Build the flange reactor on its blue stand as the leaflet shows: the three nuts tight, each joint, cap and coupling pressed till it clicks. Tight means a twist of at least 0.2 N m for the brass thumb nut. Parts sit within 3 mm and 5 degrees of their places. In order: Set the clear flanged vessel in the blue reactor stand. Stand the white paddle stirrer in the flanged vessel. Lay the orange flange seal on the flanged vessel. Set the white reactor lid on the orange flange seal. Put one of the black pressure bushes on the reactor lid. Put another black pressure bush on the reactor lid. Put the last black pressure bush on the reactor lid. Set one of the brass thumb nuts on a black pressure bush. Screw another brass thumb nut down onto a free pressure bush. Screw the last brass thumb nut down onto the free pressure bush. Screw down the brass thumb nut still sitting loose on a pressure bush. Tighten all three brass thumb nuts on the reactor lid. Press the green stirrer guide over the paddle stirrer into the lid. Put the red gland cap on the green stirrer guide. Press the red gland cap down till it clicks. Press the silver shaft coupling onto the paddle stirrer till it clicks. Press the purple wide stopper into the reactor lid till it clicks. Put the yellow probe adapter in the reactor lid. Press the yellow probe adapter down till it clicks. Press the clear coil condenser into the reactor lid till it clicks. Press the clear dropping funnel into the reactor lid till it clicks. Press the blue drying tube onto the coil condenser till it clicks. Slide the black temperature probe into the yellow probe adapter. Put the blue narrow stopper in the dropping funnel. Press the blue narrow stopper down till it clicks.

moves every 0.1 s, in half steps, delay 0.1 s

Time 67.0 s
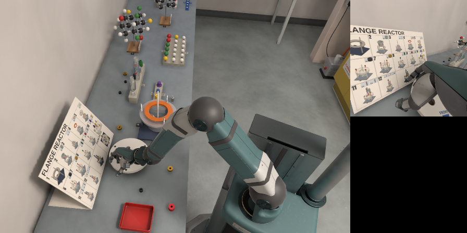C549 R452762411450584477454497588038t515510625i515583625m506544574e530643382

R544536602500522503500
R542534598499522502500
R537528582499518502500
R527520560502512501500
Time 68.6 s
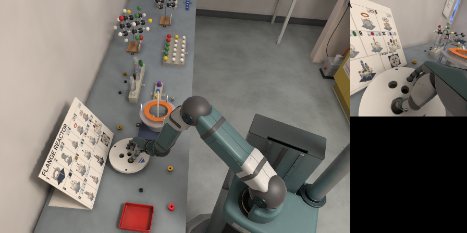C549 R461784439446583487472496596039t515510625i515583625m506544574e526662399

R501504498
Rt499500500
Rt499507500i500495500
Rt499506500
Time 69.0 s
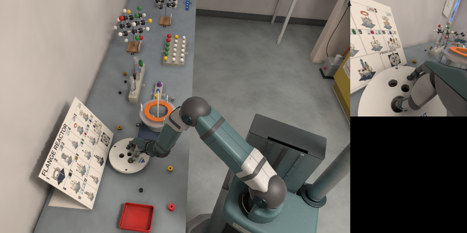C549 R461784439446583487472497596037t516511624i515582625m506544574e526662399

Rt499505500i500495500
Rt499504500i500501500
Ri500501500
hold
Rt498504500
Rt498505500
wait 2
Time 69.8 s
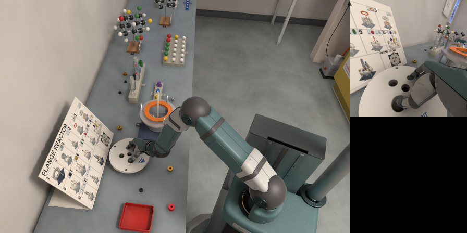C549 R461784439446583487472497596032t517516625i515581625m506544574e525662399

Rt498505499
Rt500521496i502479497m500500498
Rt502541486i505459487m500500497
R500502503t505554473i508446474m500500497
R500498503i508448475m500500497
R500480503t505555472i509447473m500500497
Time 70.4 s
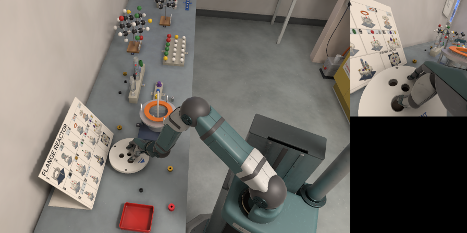C549 R461785439446583487472497596026t517521624i515579625m506544571e525662399

R500454503t505552473i509445473m500500497
R498426496t506550474i509442472m500500497
R502404483500498500500
R499398467500494500500t507547476i510440472m500500497
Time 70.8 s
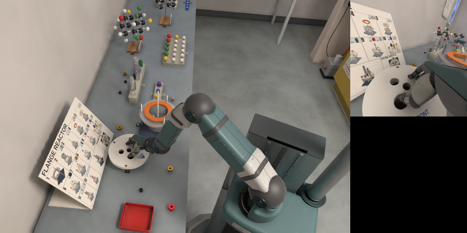C549 R461773438446583487472497596024t514524623i515583624m506544567e530652395

R497396455500492500500
R495396448500492500500t509547476m500500497
R495394445502490501500
R495396445502490501500
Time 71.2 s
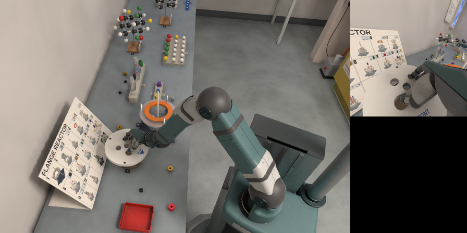C549 R460753428447583484466497594024t514524623i514583624m507544564e539637384

R495396445500490500500t509548475m500501498
R495396445500490500500
R495396445499490502500
R493398447499490502500
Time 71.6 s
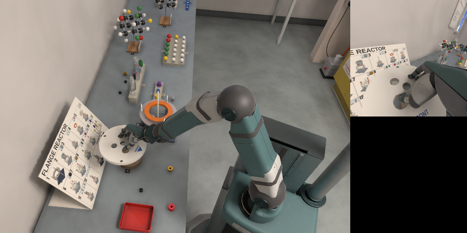C549 R459732417448583480460497592025t515524623i514583624m507545562e551625372

R495402448500490500500
R497418458500492500500
R498440469500494500500
R496466483
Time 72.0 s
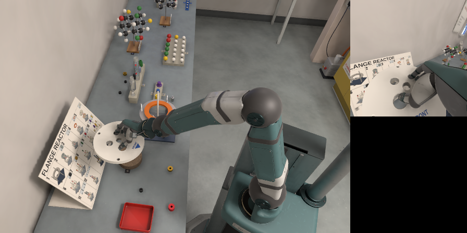C549 R459716408449583477455497589025t516524623i514583624m507545562e561619364

hold
hold
hold
hold
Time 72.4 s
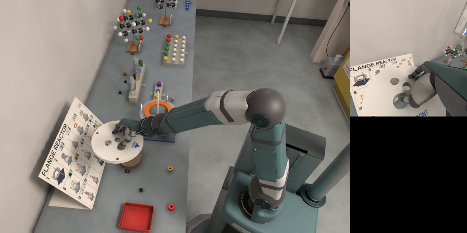C549 R458715407450583477454497589025t516524623i514583624m507545562e562619364

hold
hold
R504494498
hold
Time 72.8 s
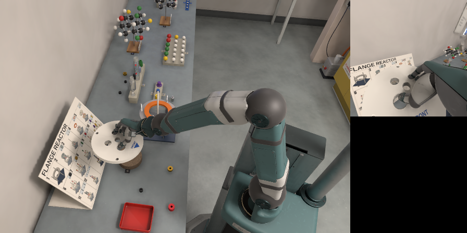C549 R458715407450583477454497589025t516524623i514583624m507545562e562619364

hold
hold
hold
B496500501
B489500503
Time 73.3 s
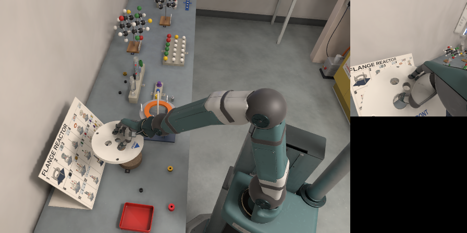C549 R458715407450583477454497589025t516524623i514583624m507545562e562619364

B479500505
B471500508
R503494503 B463500510
B456499512
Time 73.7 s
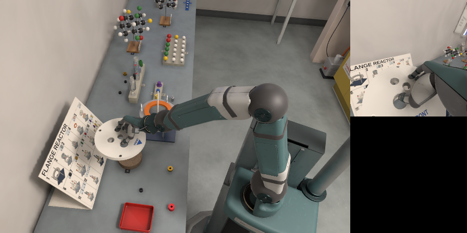C549 R462715414450583476453497588025t516524623i514583624m507545562e567619373

B449499513
B443499513
B438499513
B434499516
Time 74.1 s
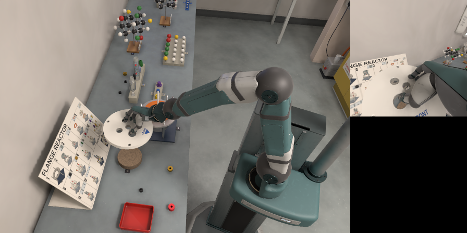C549 R469715428451583474450497586025t516524623i514583624m507545562e576619393

B430499517
B427499518
B426499518
B426499518
